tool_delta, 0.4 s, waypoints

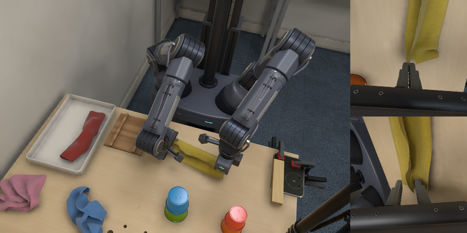R 47 957 672, 36 77 53, -43 64 -63, 26. L 219 914 545, 4 100 8, 44 -9 89, 2. Base. Camera 988, 4 76 64, 100 -6 0

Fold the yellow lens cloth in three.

R503500502484500501494 L500500500500500500501 B500500500
